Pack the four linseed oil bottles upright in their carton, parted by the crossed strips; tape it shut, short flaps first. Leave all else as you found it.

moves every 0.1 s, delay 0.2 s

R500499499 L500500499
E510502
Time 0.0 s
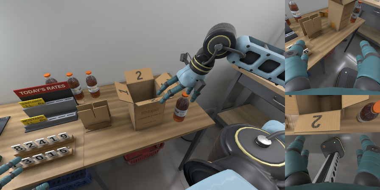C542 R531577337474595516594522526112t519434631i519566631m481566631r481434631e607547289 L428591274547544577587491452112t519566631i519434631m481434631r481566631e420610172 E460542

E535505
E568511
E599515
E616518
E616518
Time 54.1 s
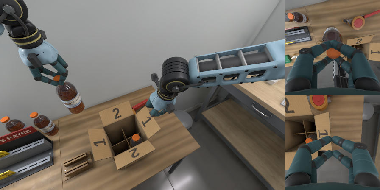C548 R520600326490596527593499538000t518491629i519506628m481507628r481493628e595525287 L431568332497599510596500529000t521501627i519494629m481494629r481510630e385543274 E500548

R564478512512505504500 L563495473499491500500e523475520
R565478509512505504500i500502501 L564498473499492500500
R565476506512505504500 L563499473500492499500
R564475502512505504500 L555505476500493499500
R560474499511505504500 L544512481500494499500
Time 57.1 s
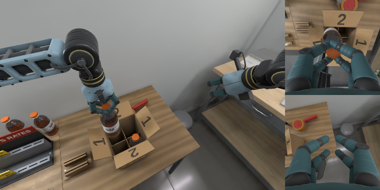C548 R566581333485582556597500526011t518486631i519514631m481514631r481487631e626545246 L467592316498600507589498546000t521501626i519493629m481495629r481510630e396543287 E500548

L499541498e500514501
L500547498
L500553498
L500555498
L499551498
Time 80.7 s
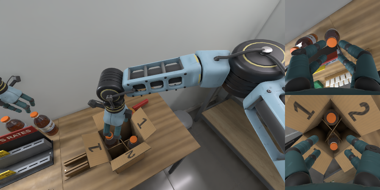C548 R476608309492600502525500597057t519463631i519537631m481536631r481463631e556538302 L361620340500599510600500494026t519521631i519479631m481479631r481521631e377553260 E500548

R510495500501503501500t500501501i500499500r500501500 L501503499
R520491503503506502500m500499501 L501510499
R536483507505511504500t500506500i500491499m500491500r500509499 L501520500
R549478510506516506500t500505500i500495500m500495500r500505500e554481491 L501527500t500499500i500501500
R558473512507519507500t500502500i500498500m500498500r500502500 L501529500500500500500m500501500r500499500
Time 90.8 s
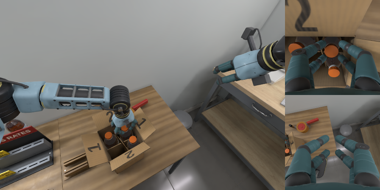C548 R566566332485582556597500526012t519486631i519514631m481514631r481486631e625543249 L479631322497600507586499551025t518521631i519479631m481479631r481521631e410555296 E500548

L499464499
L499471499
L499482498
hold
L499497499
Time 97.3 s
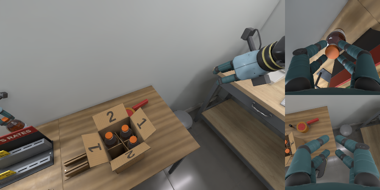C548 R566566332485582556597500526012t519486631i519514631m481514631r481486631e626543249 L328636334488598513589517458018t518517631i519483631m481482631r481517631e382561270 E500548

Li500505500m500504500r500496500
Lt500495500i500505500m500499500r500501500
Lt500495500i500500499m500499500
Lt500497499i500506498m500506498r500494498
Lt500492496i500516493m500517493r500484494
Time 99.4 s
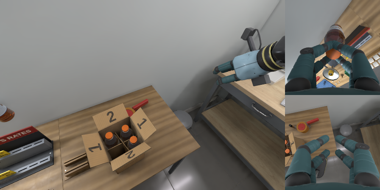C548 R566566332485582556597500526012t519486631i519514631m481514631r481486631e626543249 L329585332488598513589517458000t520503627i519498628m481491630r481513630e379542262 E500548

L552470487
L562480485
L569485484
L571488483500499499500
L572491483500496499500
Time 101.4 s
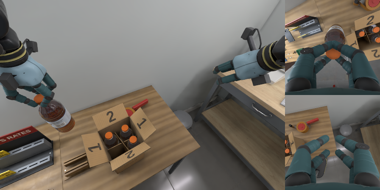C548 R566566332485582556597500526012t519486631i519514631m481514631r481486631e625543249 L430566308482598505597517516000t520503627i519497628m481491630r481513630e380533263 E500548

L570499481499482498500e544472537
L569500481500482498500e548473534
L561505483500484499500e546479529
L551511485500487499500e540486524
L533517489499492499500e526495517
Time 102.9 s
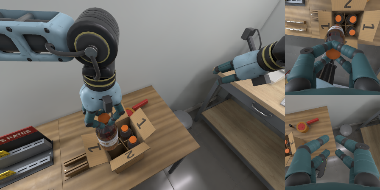C548 R566566332485582556597500526012t519486631i519514631m481514631r481486631e625543249 L472574297482598497585517550000t520503627i519497628m481491630r481513630e407518285 E500548

hold
hold
hold
L498499499499500498500
L497500500498500495500
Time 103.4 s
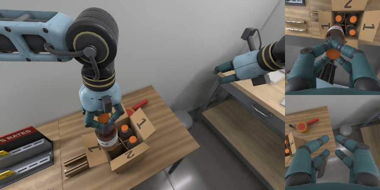C548 R566566332485582556597500526012t519486631i519514631m481514631r481486631e625543249 L472574297482598497585517550000t520503627i519497628m481491630r481513630e407518285 E500548

L497504500497500492500
L497509500497499492500
L497516500498500494500
L498523500
L499530499
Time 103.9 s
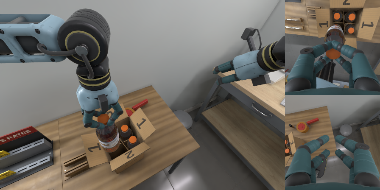C548 R566566332485582556597500526012t519486631i519514631m481514631r481486631e625543249 L472576297491599494586511550000t520503627i519497628m481491630r481513630e402522284 E500548

L500536499
L500542498e501516508
L499545498e501516508
L499542498e502516508
L499538498e502514507
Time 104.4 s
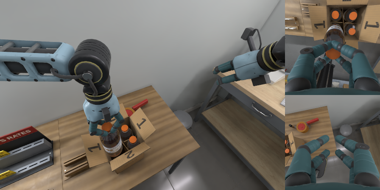C548 R566566332485582556597500526012t519486631i519514631m481514631r481486631e625543249 L472591297492599493586510550000t520503627i519497628m481491630r481513630e401529287 E500548

L499541498e504516508
L499548498e506520510
L500553499e506523511
L500555499e507524511
L500551499e508523510
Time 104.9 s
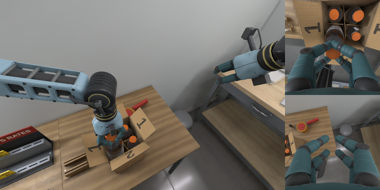C548 R566566332485582556597500526012t519486631i519514631m481514631r481486631e625543249 L472611297492599493586511550000t520503627i519497628m481491629r481513630e403536291 E500548

L499545499e507521508
L499534498e507518506
L499525498e504511504
L499516498
L499511499500500499500m500525485
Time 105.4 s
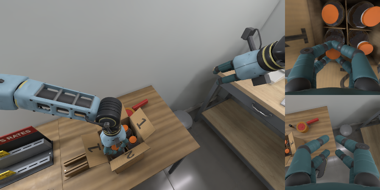C548 R566566332485582556597500526012t519486631i519514631m481514631r481486631e625543249 L472630297492599493586511550000t520503627i519497628m481491629r481513630e406544294 E500548

Lt499496498i500513491m500517490r500479489
Lt499508502i500497499m500502498r500495497
Lt499517504i500484503m500490501r500506500
Lt499518505i500481504m500489502r500507501
Lt499517504i500480504m500489502r500508501
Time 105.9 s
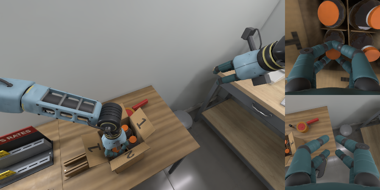C548 R566566332485582556597500526012t519486631i519514631m481514631r481486631e625543249 L471635297493599493586510550000t520504627i519497627m481490629r481514631e407546295 E500548

L500500499t500506501i500485502m500493501r500504501
Lt500500499i500488502
Lt500498499
Lm500499500
L499497499i500504500m500502500
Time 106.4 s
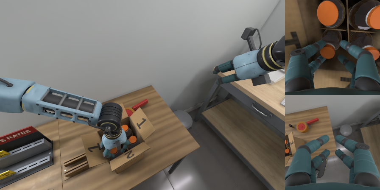C548 R566566332485582556597500526012t519486631i519514631m481514631r481486631e625543249 L472635298493599493586510550030t519522631i519476631m481477631r481521631e407546295 E500548

L499490499t500499500i500507499m500503499
L499481499
L500470499m500502500
L499460499
L499454498
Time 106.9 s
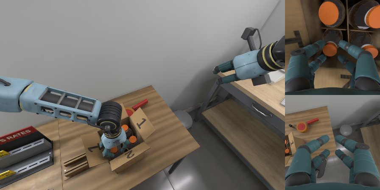C548 R566566332485582556597500526012t519486631i519514631m481514631r481486631e625543249 L472631297493599493586510550026t519521631i519478631m481478631r481521631e406544294 E500548

L499451498
L499459499
L499470499
L499483499
hold
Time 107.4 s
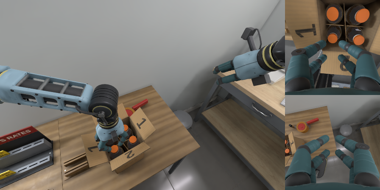C548 R566566332485582556597500526012t519486631i519514631m481514631r481486631e625543249 L472614297493600493586509550025t519520631i519479631m481479631r481521631e403537291 E500548

hold
hold
hold
L495502505501500502500
L490506512502499503500e501499500
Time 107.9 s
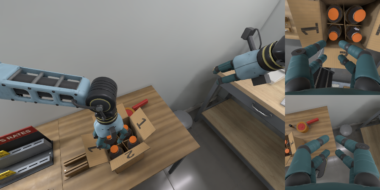C548 R566566332485582556597500526012t519486631i519514631m481514631r481486631e625543249 L472610297493599493586510550025t519520631i519479631m481479631r481521631e402536290 E500548

L483511524503499505500
L477516533503500506500
L476523534503500507500
L479530529503500506500
L486538518
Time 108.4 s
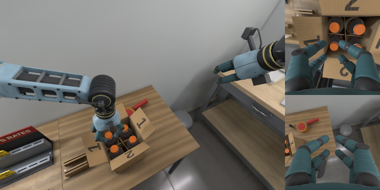C548 R566566332485582556597500526012t519486631i519514631m481514631r481486631e625543249 L465615308486599496585514551025t519520631i519479631m481479631r481521631e402537291 E500548

L493543508
L497541501
L500535499e508514507
L502524500
L504515502
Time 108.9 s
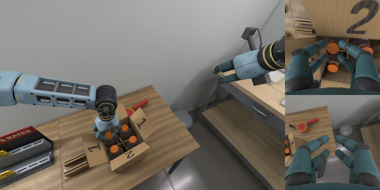C548 R566566332485582556597500526012t519486631i519514631m481514631r481486631e625543249 L461631312483598497584517551025t519520631i519479631m481479631r481521631e405544293 E500548

L506507503501500500500
L508502504
L508500504
L507500503
L503500501
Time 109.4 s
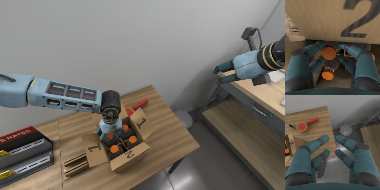C548 R566566332485582556597500526012t519486631i519514631m481514631r481486631e625543249 L464635314482598498584516551025t519520631i519479631m481479631r481521631e409546296 E500548

L499500499m500501499
L494500496
L491499494m500502499
L490496493
L491490494
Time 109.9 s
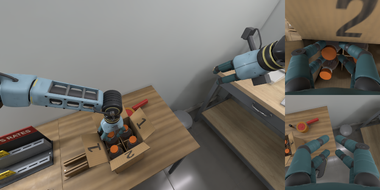C548 R566566332485582556597500526012t519486631i519514631m481514631r481486631e625543249 L464635314482598498584516551025t519520631i519479631m481479631r481521631e409546296 E500548

L494478496m500501500
L497464498
L499450498
L499442498m500499500
L499448498
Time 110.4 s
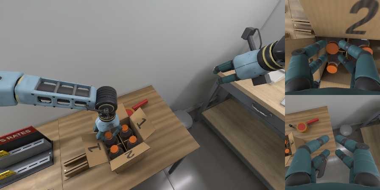C548 R566566332485582556597500526012t519486631i519514631m481514631r481486631e625543249 L462625313483599498585516551025t519520631i519479631m481480631r481521631e404541292 E500548

L499460498e497481493
L499476499
hold
hold
hold
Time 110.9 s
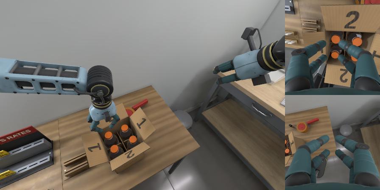C548 R566566332485582556597500526012t519486631i519514631m481514631r481486631e625543249 L462609313483599498585516551025t519520631i519479631m481479631r481521631e402534289 E500548

hold
B499500501
B495496510
B487490526
B478484544
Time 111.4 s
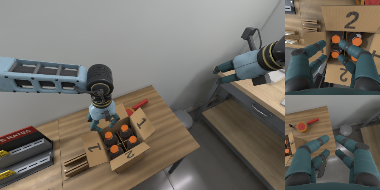C548 R566566332485582556597500526012t519486631i519514631m481514631r481486631e625543248 L462609312483598498584516551025t519520631i519479631m481479631r481521631e402534289 E500548

B471479557
B468475564
B468475565
B471477559
B477482547
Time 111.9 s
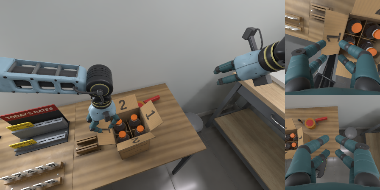C548 R566565332485582556597500526012t519486631i519514631m481514631r481486631e625543250 L462609313483598498585516551025t519520631i519479631m481479631r481521631e402534290 E500548

B485489531
hold
hold
hold
hold
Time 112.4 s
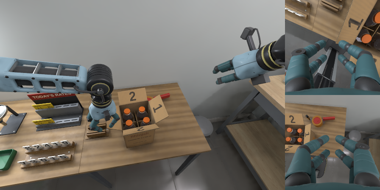C548 R565566333485582556597500526012t519486631i519514631m481514631r481486631e624543250 L461609313483598498584516551025t519520631i519479631m481479631r481521631e401534290 E500548

hold
hold
hold
hold
hold
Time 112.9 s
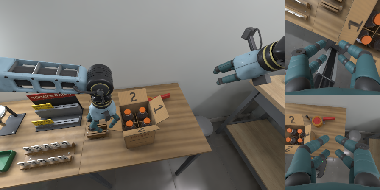C548 R566566332485582556597500526012t519486631i519514631m481514631r481486631e625543249 L462609313483598498584516551025t519520631i519479631m481479631r481521631e402534289 E500548

hold
hold
hold
R499500498
R496505499498499501500
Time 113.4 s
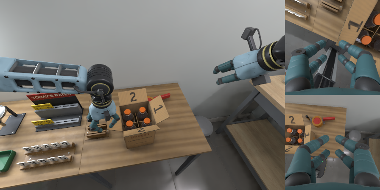C548 R566566332485582556597500526012t519486631i519514631m481514631r481486631e625543249 L462609313483598498584516551025t519520631i519479631m481479631r481521631e402534289 E500548

R492513501494498503500 L499500500t500497500i500504500m500504500r500496499
R487525503489496506500 L496500503501501497500t500495499i500508498m500507498r500491497
R482535505485494509500 L493500507503501493500t500496500i500504500m500503500r500495500
R479542505483494511500 L489500514505502488500t500496501i500504501m500503501r500496501
R477544505483494513500 L485499520507503483500i500502501m500502501r500499501
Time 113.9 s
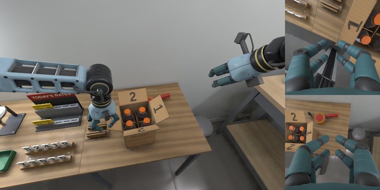C548 R562573333478586546595509529012t519486631i519514631m481514631r481486631e624543253 L461609314485599499585513551016t519516630i519484630m481484630r481515630e400534288 E500548

R476545505482495513500 L481499523508504480500t500496499i500506498m500506499r500494498
R476546505482495514500 L480499525509505479500t500499500i500501500m500502500r500499500
R477546506483496515500 L480500525510505478500
R477546506483498516500e488509527 L481501526510505478500i500498501m500499501r500502501
R478546506484499516500e486510528 L482504524509504478500
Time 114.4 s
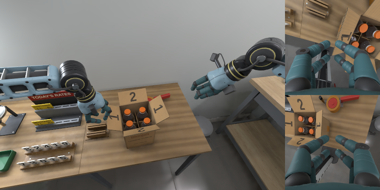C548 R553591335461589522590532531012t519486631i519514631m481514631r481486631e622544261 L456609323510599508588487546009t519513631i519488630m481487630r481512630e389539279 E500548

R478546505484501516500 L484508521509504478500
R478547505484502516500 L486513517509504478500
R478547505485504516500 L488518514510504478500
R479548504486505515500 L490524511510504479500
R480548503488505513500 L492529509509504479500
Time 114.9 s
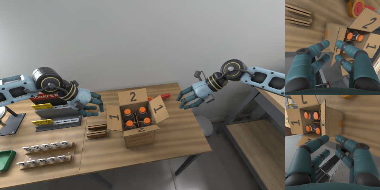C548 R542613338438579499577561518012t519486631i519514631m481514631r481486631e615551274 L450613333545587520579451536011t519514631i519486631m481486631r481514631e378549263 E500548

R484550501492504509500 L494534507508503482500
R486548500496503506500 L497539505507502485500
R485530497 L503542503505501491500
R481507495 L509539502503501495500
R477484494500500500500e496490506 L516517503e509505518
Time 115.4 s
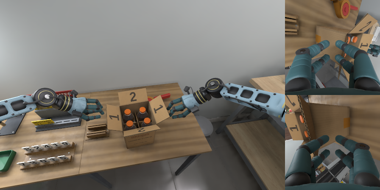C548 R535632339428569494569572506012t519486631i519514631m481514631r481486631e608563280 L448627337566571526566429526011t519514631i519486631m481486631r481514631e378557261 E500548

R475471495 L522492505
R471469494 L527473507
R467473492 L530468507
R462480490 L534472508
R459487489r500498501 L538478508
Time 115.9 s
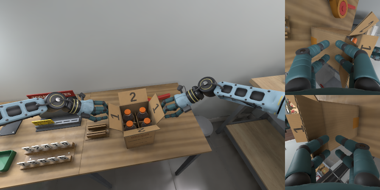C548 R523624337428569494569572506012t519486631i519514631m481514631r481487631e607558283 L457626339567569526565428525011t519514631i519486631m481486631r481513631e380556267 E500548

R457493488 L542486508r500502501
R457498487r500494502 L544492508
R463505486r500493502 L545496507r500505502
R470512487r500494502 L545499506r500507502
R479515489r500499500 L543501505r500508502
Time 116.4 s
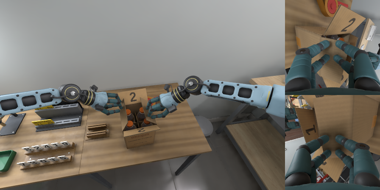C548 R506621333428570493569572506012t519486631i519514631m481514631r481486631e600557289 L474620343567569526565428525011t519514631i519486631m481486631r481510630e387553278 E500548

R487514492r500501500e493507504 L542502504r500502500e529492528
R494509495m500502501e494501504 L540504504r500499500
Re496499503 L536506504
Ri500502501 L529510503m500498501
R500499498m500503502 L521512503m500499500
